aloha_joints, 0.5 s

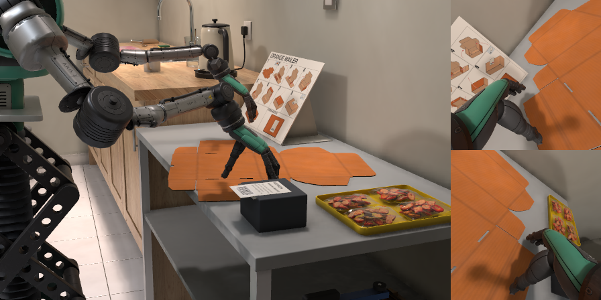R joints 34 37 -41 92 24 -75 52, 540 -232 813, -13 4 -99, 95 -29 -14, 96, tips 15 -12 123, 21 106 124, 4 106 125, -13 107 122, -28 104 102. L joints 59 20 -36 49 43 -65 -6, 669 222 867, -14 4 -99, -95 29 14, 96, tips 15 12 123, 21 -106 124, 4 -106 125, -13 -107 122, -28 -104 102. Torso joints 299. Base. Camera 35 -1487 1249, 32 91 -26, 94 -33 0
[1.030, 0.343, -0.622, 0.852, 0.742, -1.130, -0.110, 1.00, 0.015, 0.012, 0.123, 0.021, -0.106, 0.124, 0.004, -0.106, 0.125, -0.013, -0.107, 0.122, -0.028, -0.104, 0.102, 0.601, 0.648, -0.713, 1.600, 0.413, -1.310, 0.910, 1.00, 0.015, -0.012, 0.123, 0.021, 0.106, 0.124, 0.004, 0.106, 0.125, -0.013, 0.107, 0.122, -0.028, 0.104, 0.102, 0.299, 0.000, 0.000, 0.000]

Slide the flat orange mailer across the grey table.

[1.075, 0.232, -0.620, 0.557, 0.750, -0.953, -0.233, 1.00, 0.015, 0.012, 0.123, 0.021, -0.106, 0.124, 0.004, -0.106, 0.125, -0.013, -0.107, 0.122, -0.028, -0.104, 0.102, 0.601, 0.647, -0.713, 1.600, 0.413, -1.310, 0.910, 1.00, 0.015, -0.012, 0.123, 0.021, 0.106, 0.124, 0.004, 0.106, 0.125, -0.013, 0.107, 0.122, -0.028, 0.104, 0.102, 0.299, 0.000, 0.000, 0.000]
